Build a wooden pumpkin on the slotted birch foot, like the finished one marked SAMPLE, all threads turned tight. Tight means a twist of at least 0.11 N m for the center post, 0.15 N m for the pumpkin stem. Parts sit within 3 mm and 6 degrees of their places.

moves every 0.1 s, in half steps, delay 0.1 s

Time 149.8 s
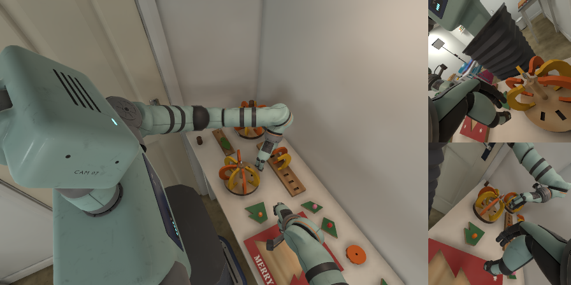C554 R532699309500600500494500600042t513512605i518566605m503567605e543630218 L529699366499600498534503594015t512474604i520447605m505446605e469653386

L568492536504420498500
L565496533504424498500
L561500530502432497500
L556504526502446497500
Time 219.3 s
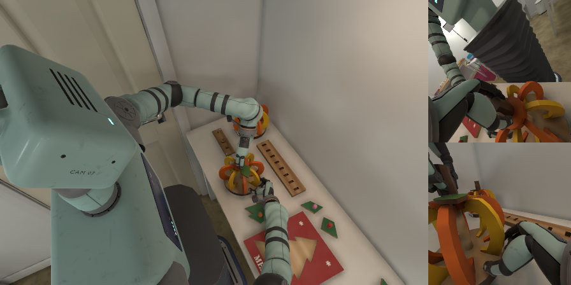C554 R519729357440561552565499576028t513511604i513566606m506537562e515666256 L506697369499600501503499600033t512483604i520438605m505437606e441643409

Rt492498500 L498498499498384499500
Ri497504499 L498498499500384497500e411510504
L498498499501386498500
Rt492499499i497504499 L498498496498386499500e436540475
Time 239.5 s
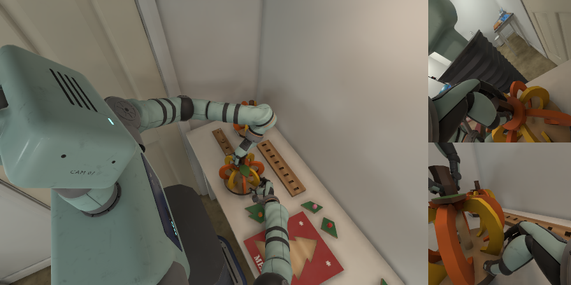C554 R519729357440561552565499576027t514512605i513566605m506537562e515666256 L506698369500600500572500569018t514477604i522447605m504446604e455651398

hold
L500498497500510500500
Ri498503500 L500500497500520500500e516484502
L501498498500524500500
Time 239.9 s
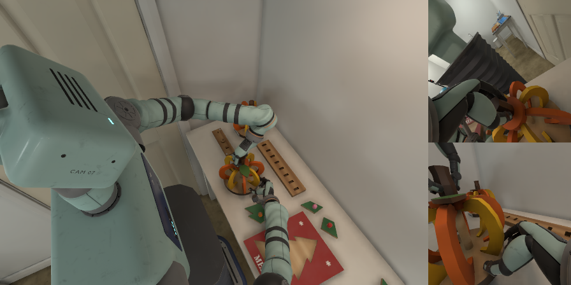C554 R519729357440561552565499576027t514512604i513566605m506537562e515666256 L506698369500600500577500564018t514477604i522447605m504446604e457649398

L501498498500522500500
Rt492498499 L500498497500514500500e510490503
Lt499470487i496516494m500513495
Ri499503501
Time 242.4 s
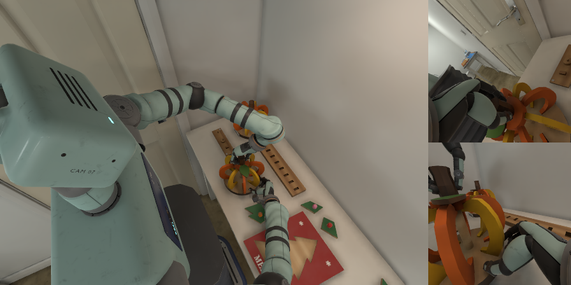C554 R519729357440561552565499576028t513511604i512567605m506537562e515666256 L506698369500600500600500510018t515477604i520446605m504446605e468638399

Ri498500500 L500498497500528500500e515486497
L500498497500528500500
L500500497500518500500
hold
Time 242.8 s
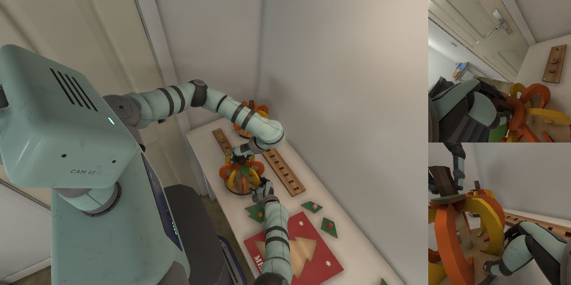C554 R519729357440561552565499576028t513511604i512567605m506537562e515666256 L506698368500600500600500493019t515477604i520446605m505445605e470636399

hold
Rt493500500i499500500 L500500497500518500500t493470486e507494498
L500500497500534500500e515484497
L500498497500538500500
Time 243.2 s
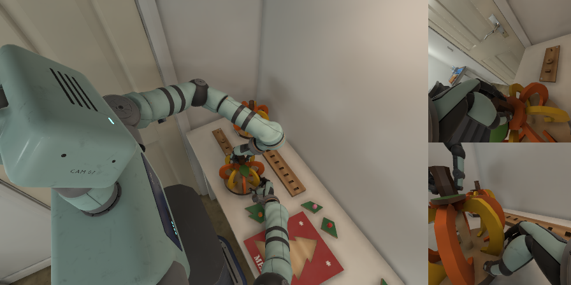C554 R519729357440561552565499576028t513512605i513567605m506537562e515666256 L506698368500600500598500481019t514477604i520446605m505445605e472634399

L498498499501536498500e512486497
L500498500501522498500
Lt501472488m499511495
Rt492499499
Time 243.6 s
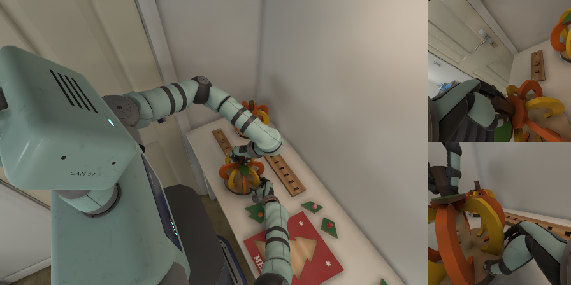C554 R519729357440561552565499576027t514513605i513568605m506537562e515666256 L506698368500600500594500465008t500468600i520447605m506449604e473632398

Ri498498499 Lt515477491i497518494m499512495
Lt512489497i497518494m499510496
Lt512490497i497517494
Rt492497499i499497500 Lt512488496i496518493m499509496
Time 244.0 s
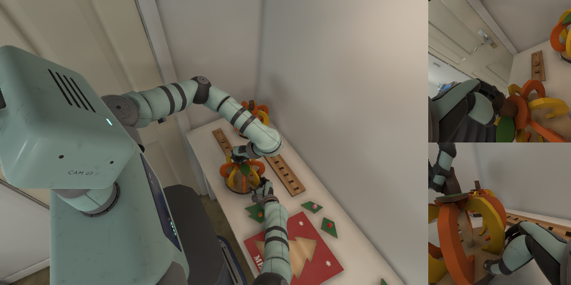C554 R519729357440561552565499576027t514513604i512568605m506537562e515666257 L505698368500600501594500465000t503457597i522449606m505454603e473632398

Lt512487494i495519492m499510495
Rt491497500 Lt511486494m500510495
Rt491497500i499496501
Li497520493
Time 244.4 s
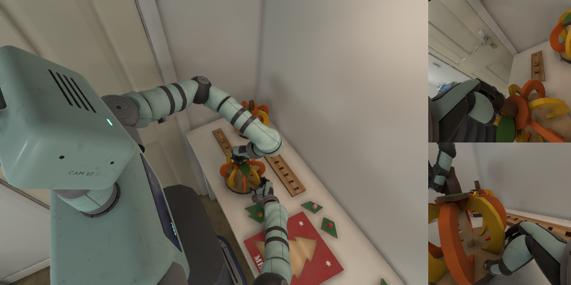C554 R519729357440561552565499576027t514513604i512568605m506537562e515666257 L505698368500600501593501464000t505457598i519449605m507456603e473632398

hold
Rt491496499i499495500 Lt510485493i495520492m497510495
Lt510485493i492518493m496512494
Ri499496499
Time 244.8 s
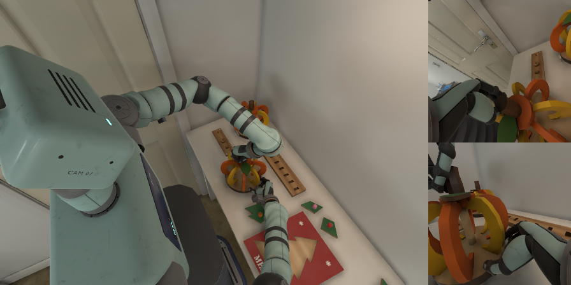C554 R519729357440561552565499576027t514512604i513567606m506537562e515666256 L505698368500600501594500465000t506456598i522452606m508454604e473632398

Lt510485493i494519492m496514493
Lt510485492i500515493
Lt510484492m496514492
Rt494499500 Lm497517490
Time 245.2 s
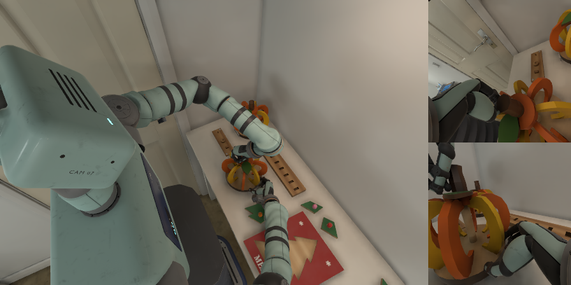C554 R519729357440561552565499576030t507510604i514567605m506537562e515666256 L506698368500600500594500465000t507455599i517465601m506452606e473632398

Rt502502501 Lt509486493i499505498m498516491
Rt506509500i499493499m500500499 L498496499t508490495i500501500m497514493
Rt506514499i500488499m500500497 L494498498500500500500t508493498i501498502m498513494
Rt504500500i499500500m500500501 L496498499t508495498m499512494
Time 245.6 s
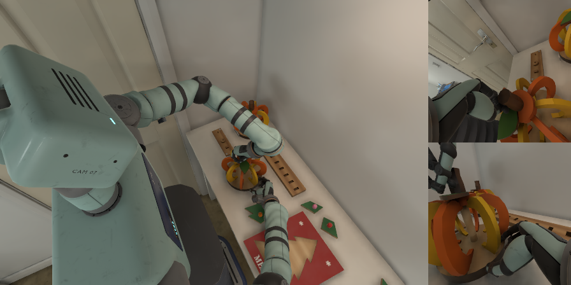C554 R519730357440561552565499576022t511517604i514566605m506537561e514666256 L506698368500600500594500465000t507455599i517468601m508452606e473632398

Lt507495499m497511495
R498496499500500500500 L498498499
hold
Ri497502500 Lt506495498
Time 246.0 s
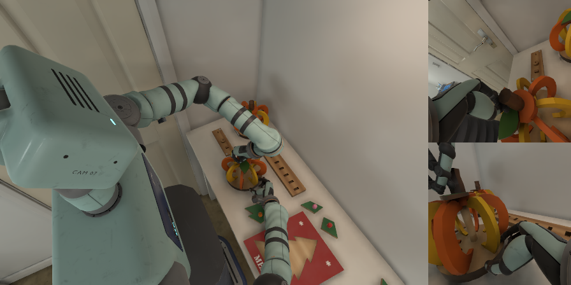C554 R519730357440561552565498576026t513513604i514566605m506537563e514667256 L506698368500600500594500465000t508456600i518467602m508452607e473632398

Ri498501500 Lt506496497
Lm497511495
Ri499502500 Lt506498498i500498501m497509496
L497492498t505506502i502494503m498505498
L497486495t505507503m499503499
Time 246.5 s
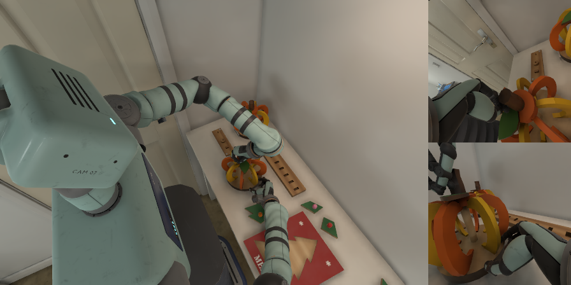C554 R519729357440561552565499576026t513512604i513566605m506537563e514666256 L506698368500600500594500465000t508457599i518466602m506453607e473631399

R498500499 L493478492t505507502
L492468491i501497501
R498494499 L491456493500494500500
R500484497t500498500i498504500 L489450494500486500500
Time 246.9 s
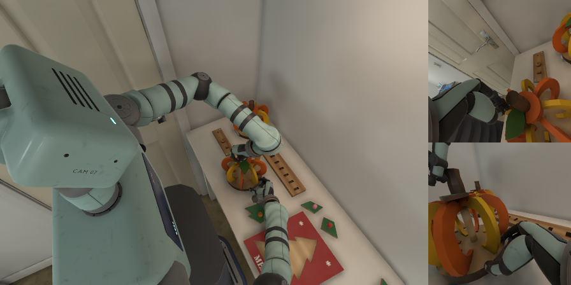C554 R519729357440561552565499576026t513512604i513566605m506537563e515666256 L504693366500600500594500465000t510461600i519463604m505454607e474626400

R507468485t500496500i499505500 L481460492500478500500t502505502i501495502m500501499
R516454464t500498500i500501500 L467474487500468500500t502508502i502492502m500499499
R516446434t500493500i501505500 L456478478499460502500t502515502i502486502m500491500
R516442408t500493500i501505500 L449474475499454502500t502511502i501490501m500495500
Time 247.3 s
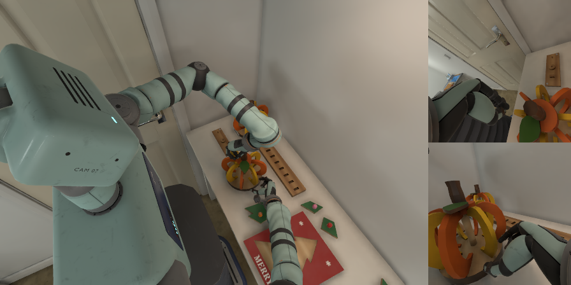C554 R522722352441561552565499576031t512510604i512570605m506537563e527659245 L499685365501600500599499485000t511466602i520458605m505454606e470620405

R512448413i501505500 L444474474499450502500t501509501i500490500m500493500
R508458438 L444474474499450502500t500503501i500495500
R503474467 L452478480499458502500t500507501i500491500m500492500
L464484487499468502500t500511501i500488500m500488500
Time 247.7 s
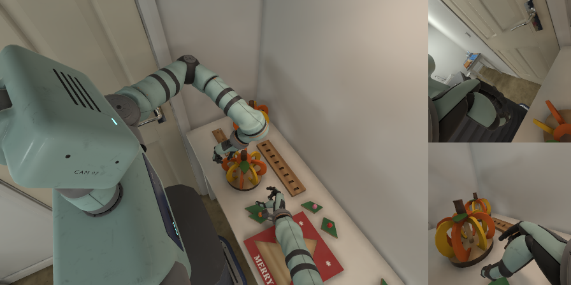C554 R525713336441561552565499576040t512504604i513575605m506537563e535650232 L488680359501600500598499522017t512476603i520447605m505446606e461618411

L479490494500480500500t500515501i500484500m500485500
R500498500 Lt500517501i500483500m500483500
Lt500512500m500488499
L498498496m500494499
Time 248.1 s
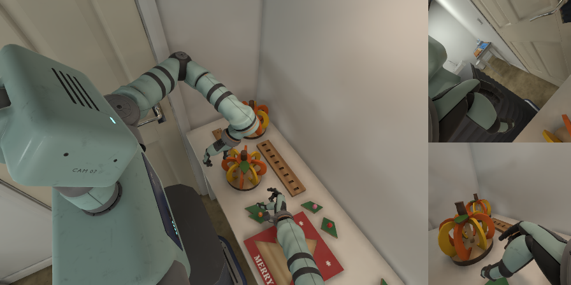C554 R525712335440561552565499576040t512503604i513575605m506537563e535650231 L484678358501600500594499533052t512493605i521428606m506428606e458618413

hold
hold
hold
hold
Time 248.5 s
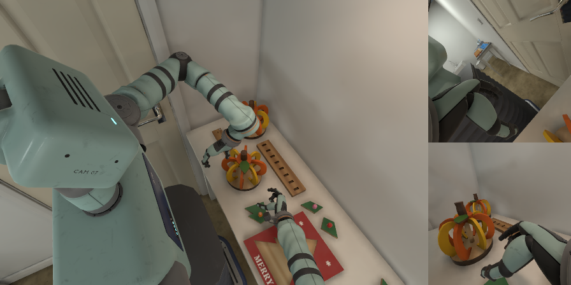C554 R525712335440561552565499576040t512503604i513575605m506537563e535650231 L484678358500600500594500533060t512497604i521425606m506425605e458618413

hold
hold
hold
hold
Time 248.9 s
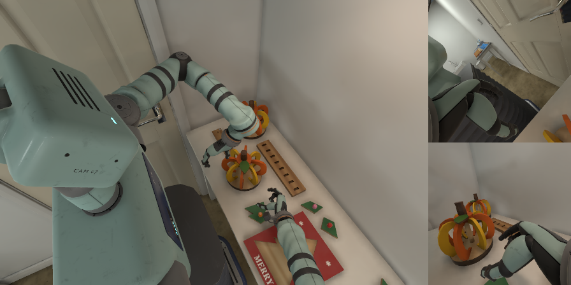C554 R525712335440561552565499576040t512503604i513575605m506537563e535651231 L484678358500600500594500533060t512497604i521425606m506425605e458618413

hold
hold
hold
hold
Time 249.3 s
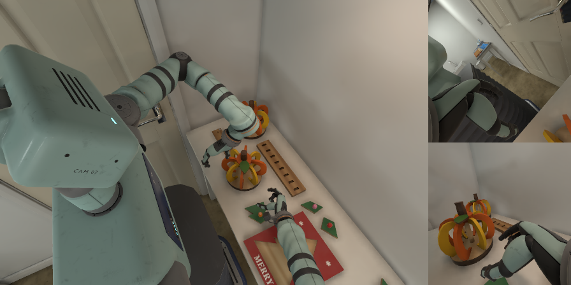C554 R525712335440561552565499576040t512503604i513575605m506537563e535651231 L484678358500600500594500533060t512497604i521425606m506425605e458618413

done
